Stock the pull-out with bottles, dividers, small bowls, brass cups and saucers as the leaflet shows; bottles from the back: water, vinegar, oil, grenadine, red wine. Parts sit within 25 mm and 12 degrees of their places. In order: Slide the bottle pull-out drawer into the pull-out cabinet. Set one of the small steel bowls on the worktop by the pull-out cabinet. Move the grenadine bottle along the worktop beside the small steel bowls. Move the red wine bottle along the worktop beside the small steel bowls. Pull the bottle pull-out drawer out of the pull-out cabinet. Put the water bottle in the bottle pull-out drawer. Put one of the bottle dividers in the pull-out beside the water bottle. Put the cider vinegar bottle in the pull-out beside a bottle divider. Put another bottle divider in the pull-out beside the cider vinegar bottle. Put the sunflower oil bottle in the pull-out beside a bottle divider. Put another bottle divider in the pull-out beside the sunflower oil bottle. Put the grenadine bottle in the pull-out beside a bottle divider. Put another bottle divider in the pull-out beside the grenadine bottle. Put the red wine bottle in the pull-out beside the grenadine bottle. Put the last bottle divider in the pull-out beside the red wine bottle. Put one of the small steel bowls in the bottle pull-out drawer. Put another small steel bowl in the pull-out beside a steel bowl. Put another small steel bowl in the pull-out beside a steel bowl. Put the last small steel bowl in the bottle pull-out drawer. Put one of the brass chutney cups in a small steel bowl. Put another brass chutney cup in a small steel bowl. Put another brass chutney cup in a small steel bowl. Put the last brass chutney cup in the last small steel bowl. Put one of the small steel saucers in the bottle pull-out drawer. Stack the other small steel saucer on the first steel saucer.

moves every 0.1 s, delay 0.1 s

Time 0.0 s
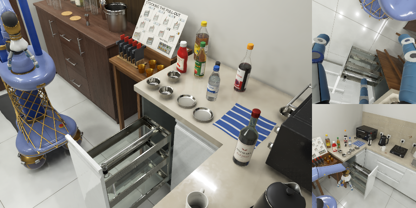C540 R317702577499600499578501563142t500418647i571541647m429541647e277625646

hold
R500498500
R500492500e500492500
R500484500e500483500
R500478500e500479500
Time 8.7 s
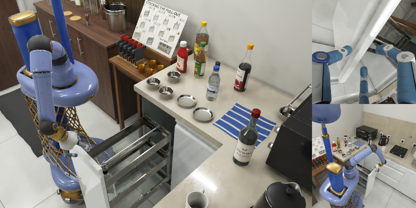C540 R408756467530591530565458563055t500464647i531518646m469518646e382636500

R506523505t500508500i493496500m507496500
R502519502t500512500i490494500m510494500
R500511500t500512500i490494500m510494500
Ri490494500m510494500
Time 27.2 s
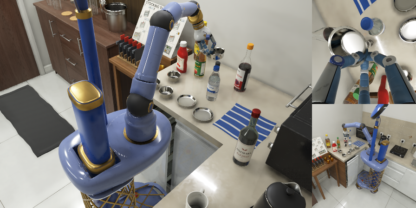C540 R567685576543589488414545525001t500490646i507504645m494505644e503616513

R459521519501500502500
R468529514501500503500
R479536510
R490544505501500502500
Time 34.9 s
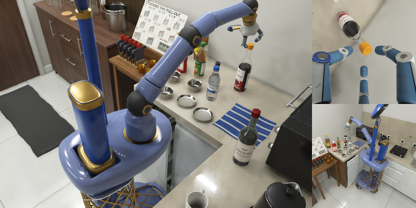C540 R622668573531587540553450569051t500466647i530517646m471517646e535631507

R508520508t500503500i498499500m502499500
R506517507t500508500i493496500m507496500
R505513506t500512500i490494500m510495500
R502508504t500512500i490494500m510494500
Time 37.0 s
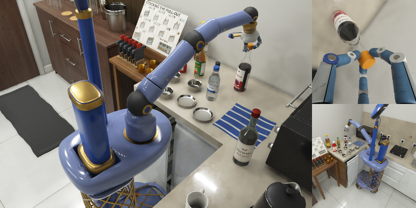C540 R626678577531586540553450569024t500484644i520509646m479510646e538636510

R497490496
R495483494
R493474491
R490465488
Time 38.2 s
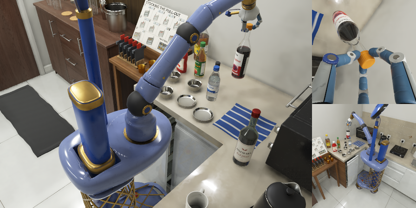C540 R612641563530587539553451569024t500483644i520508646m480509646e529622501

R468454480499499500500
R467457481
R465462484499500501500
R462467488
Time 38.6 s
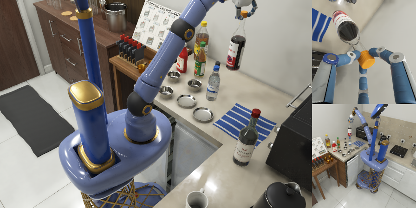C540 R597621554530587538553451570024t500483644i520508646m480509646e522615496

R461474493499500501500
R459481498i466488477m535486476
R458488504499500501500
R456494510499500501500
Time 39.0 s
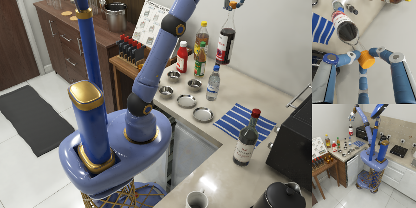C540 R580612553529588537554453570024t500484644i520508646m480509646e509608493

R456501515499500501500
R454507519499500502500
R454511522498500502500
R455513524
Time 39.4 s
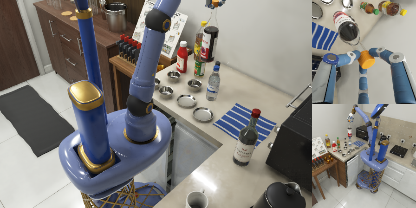C540 R563614559528589536554455571024t500483644i520508646m480509646e499604489

R455516525499499501500
R457517525499499501500
R459518526499500501500
R460521526
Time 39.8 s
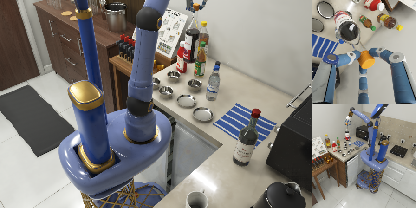C540 R545623571527590534554457572024t500483644i520508646m480509646e492602487

R462523526500500501500
R463524527
R464525528499500501500t500520489i465488477
R465525528
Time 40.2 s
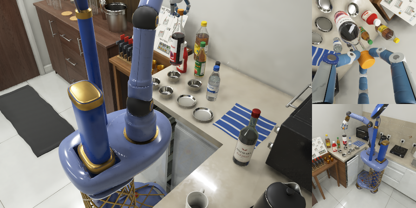C540 R528634584526591533555458572024t500483644i520508646m480509646e489603490

R466527526e492505517
R469529524500499501500
R472530521
R477531518
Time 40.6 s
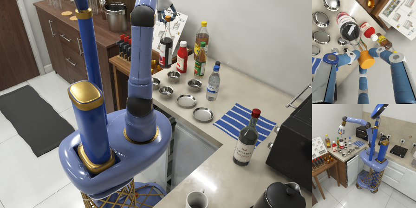C540 R512650599525591532555459573024t500483645i519508645m479509646e486606500

R481530514t500520488i465489477m536486475
R485527510
R490523506
R494519503
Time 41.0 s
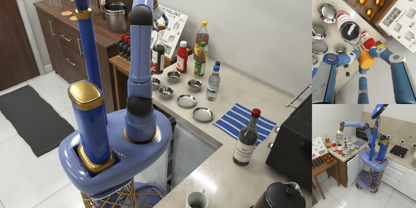C540 R505664605525591532555459573024t500483645i519509645m479508646e484607504

R497515500
R499510499
R500505498
R500499497
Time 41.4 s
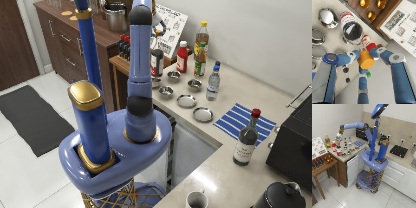C540 R503673607525591533555459573024t500483645i519510646m479508646e484608505

Ri466487477m537488475
hold
hold
R500496499
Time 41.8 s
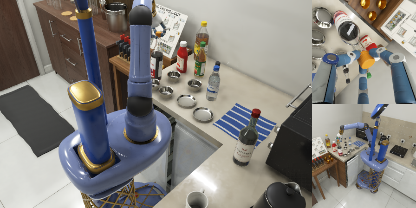C540 R503674606525591532555459573024t500483644i519509646m479509646e484608505

R500497498501501500500
R499499497502501499500
R498501497503500499500
R499502497504499499500
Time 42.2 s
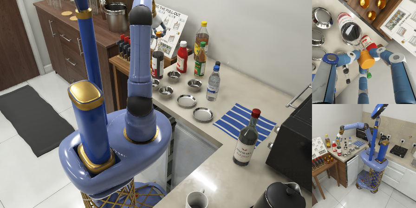C540 R504674606526591534555458572024t500483645i519509646m479509646e484608505

R499502497505499499500
R499501497505500499500
R499501498504500498500t500518490i465488476m537487474
R500501498503500498500
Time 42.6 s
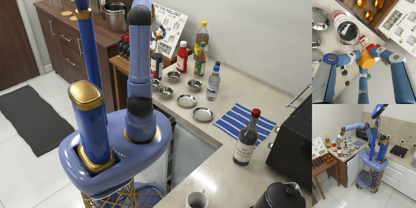C540 R503677606527588539554452569024t500484644i519509646m479509646e483606502

R500501497502500499500m537487475
R500501499m536488476
hold
R500501499
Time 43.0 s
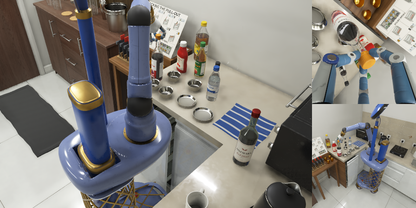C540 R503678606529586542553449568024t500484644i519509646m480510646e483606500

hold
R501504500t500512494i472490484m529489484
Rt500504498i490496496m511496496
R501503500500500500500t500499500i500499500m500499500
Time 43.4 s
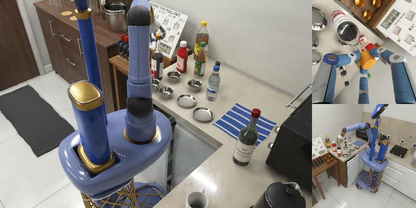C540 R503678606529586543553449568024t500486643i520511646m480511646e483606500

Rt500498501i500499500m499499500
Rt500497501i501500500m499500500
Rt500497500m498500499
Rt500492501i503502500m495503500
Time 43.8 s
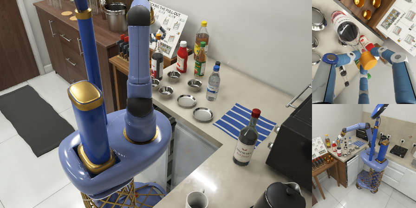C540 R503678606529586543553449567028t500483644i523511647m478512646e483606500

Rt500484502i507506500m492505501
Ri508507499m494504500
Ri506507499m497503500
Ri501502500
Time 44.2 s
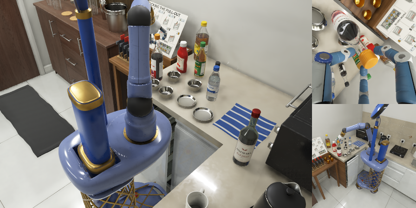C540 R503679606529586542553449568048t500469646i529516646m472516647e483606500

Rt500499501i499499501
hold
hold
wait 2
R500495499
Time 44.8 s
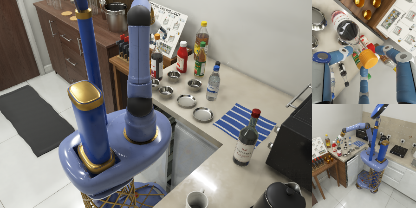C540 R503679606529586543553449568052t500466647i530517647m471517646e483606500

R500490499
R500484497499499500500
R501480495498499501500
R508481490496498501500
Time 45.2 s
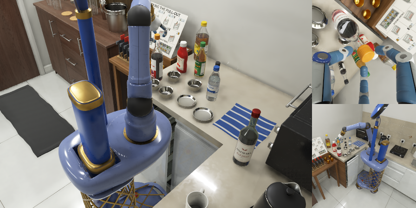C540 R503672604528587542553450569052t500466647i530517647m471517646e483605498

R517485484495498502500
R527490477495498502500
R535494471495498502500
R539496468496499502500
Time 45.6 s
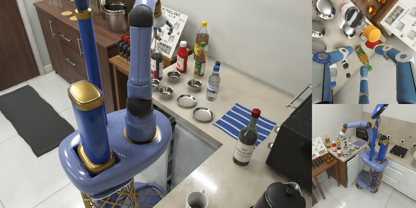C540 R512668596525590537552456573052t500466647i530517647m471517646e485604494

R540497467496499502500
R541497466496499502500
R541496466495500502500
R542497466495500502500
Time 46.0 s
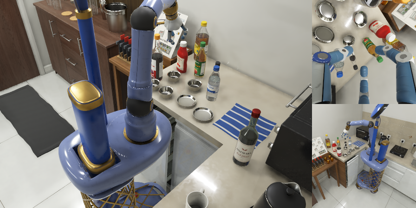C540 R529667581521592532552462576052t500466647i530517647m471517646e488602486

R542497466496499502500
R542497466496499502500
R541497466496499502500
R540497466495500502500
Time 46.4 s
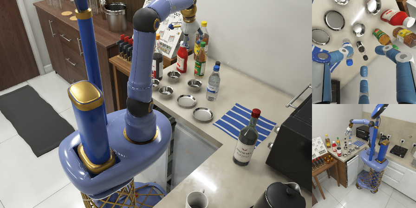C540 R547665565517595527552468579052t500466647i530517647m471517646e490601482

R539497464495500502500
R537497462495500502500
R534496460494499503500
R530497457493499504500
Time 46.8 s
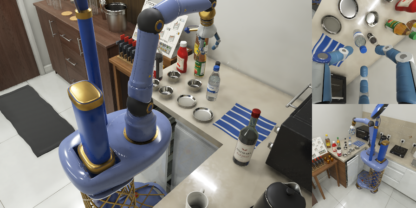C540 R564664548513597520552476582052t500466647i530517647m471517646e494602482

R528497455492500504500
R526496454492500504500
R525497454492500504500
R524498453493500504500
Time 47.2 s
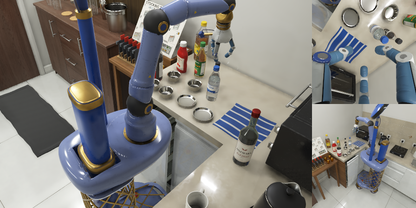C540 R575663528506599510553488584052t500466647i530517647m471517646e499603483

R521498452494500503500
R517499450496500502500
R514500449
R513500448498500500500
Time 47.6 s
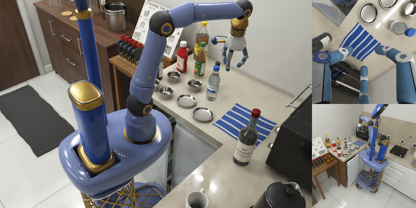C540 R584662503501600503553496585052t500466647i530517647m471517646e505604481

R512500448e504500495
R512500448499499500500
R512500449499499500500
R512500448498500500500
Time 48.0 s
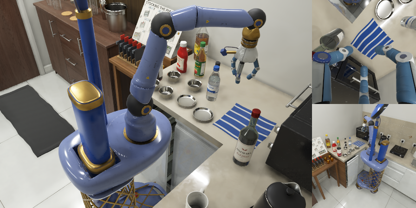C540 R588662483501600503552497585052t500466647i530517647m471517646e506604479

R512500448
R512501448499499500500
R512501449499499500500
R511504455
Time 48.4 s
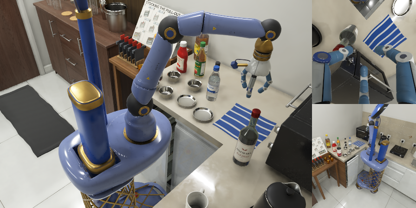C540 R593662457500600501551499586052t500466647i530517647m471517646e515607474

R508507463499500500500
R506508475
R504507486
R501505495
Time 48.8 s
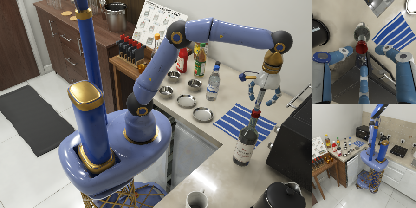C540 R596665445500600501551499586052t500466647i530517647m471517646e519609472

R500502499499500500500
hold
hold
hold
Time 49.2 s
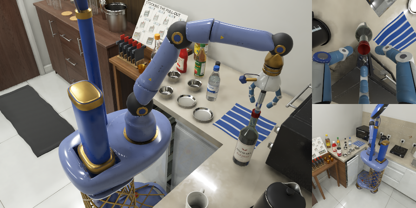C540 R596666445500600500551500586052t500466647i530517647m471517646e520609472

hold
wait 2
R499506500
R497512500
R497517500
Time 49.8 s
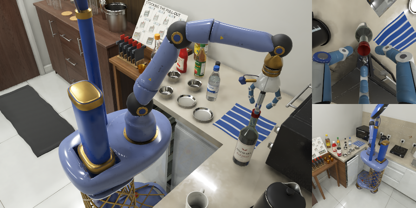C540 R596668445500600500551500586052t500466647i530517647m471517646e520609472

R498521500t500503500i497498500m502499500
R499521500t500509500i492496500m507496500
R499517500t500512500i489494500m510494500
R500509500t500512500i489494500m510494500
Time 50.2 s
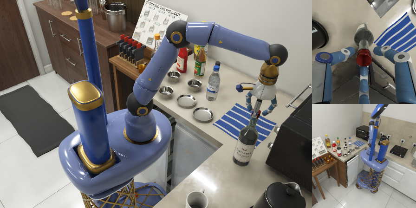C540 R595677445500600500551500586041t500472647i525514647m475515646e519608472

Rt500512500i489493500m510494500
Rt500500499i495497499m510494500
Rt500510494i486492491m512493493
Rt500521488i474485481m524487483
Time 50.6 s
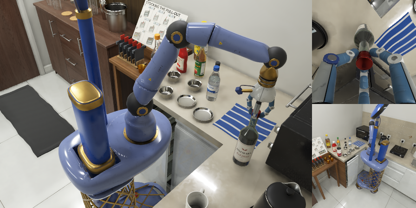C540 R595678444500600500551500586026t500478647i519510648m482510648e519609472

Rt500529483i466481473m531483474
Ri468481475m530484477
Rt500525485
hold
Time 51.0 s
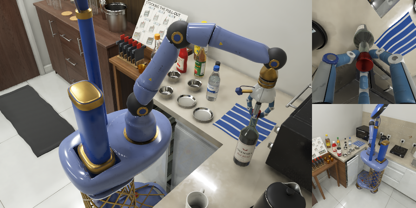C540 R595679445500600500551500586020t500482645i516510646m484509645e519609472

R498495501
R498493503
R497491507
R495489512
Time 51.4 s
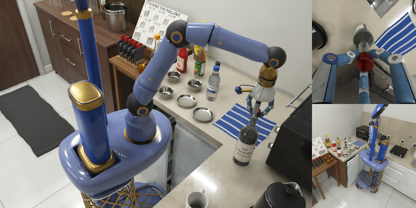C540 R595678446500600500551500586020t500482645i516510646m484509645e518608473

R491487519
R489482524
R487480529i469480475
R486481535
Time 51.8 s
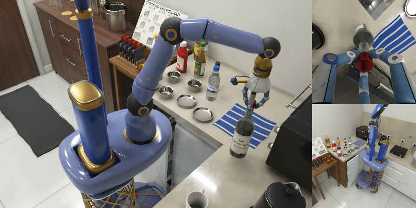C540 R591672456500600500551500586020t500482645i516510646m484509645e511605474

R484482541
R482482545
R480484547
R480486548
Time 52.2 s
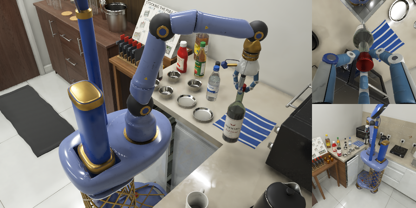C540 R584666476501600499551500586020t500482645i517510646m485509645e502602475

R480488548
R480490548
R480491549
R480492549
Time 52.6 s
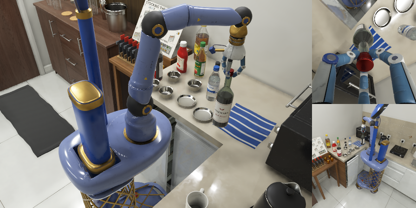C540 R576664494501600499551500586020t500482645i517510646m485509645e498602475

R479494549
R478495548
R477496547
R477497547t500524487i469479475m530485477
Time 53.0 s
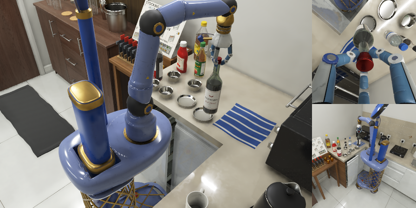C540 R566662519501600499551500586020t500482645i517510646m485509645e496602479

R476498547
R474499546501500501500
R473499545
R472499544
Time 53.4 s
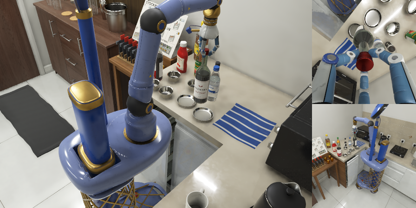C540 R556663540500600500551500586020t500482646i518508646m486509645e496603485

R471500544
R471500544t500525486i468481475m528484478
R472502542e499506523
R474504540
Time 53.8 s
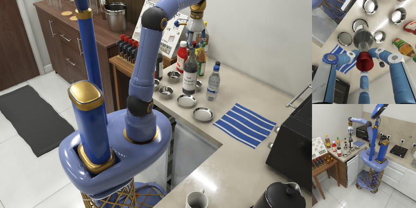C540 R545665557500600500551500586020t500482645i518508646m486509645e497604491

R476506536
R479509531
R483511525
R486512520
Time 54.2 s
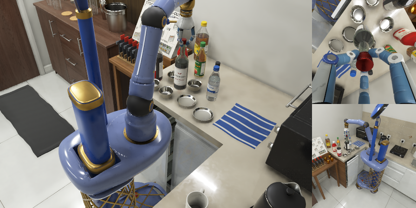C540 R534670574500600500551500586020t500482645i518508646m486509645e497608503

R490512515500500500500
R493511510
R496510505t501525486i467482475m527483478
R499508501
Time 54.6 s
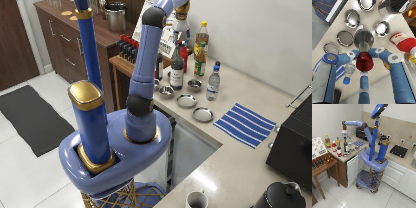C540 R531676580500600500551500586020t500482645i518508646m486509645e497610506

R500505499
R500502499
hold
hold
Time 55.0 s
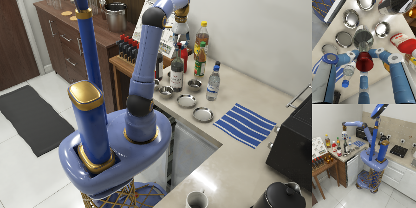C540 R531679580500600500551500586020t500482645i517509646m485508645e497610507

hold
R500502499t501513494i482489490m515491491
Rt500499500i499500500m501500500
R500501500i501500500m499500500
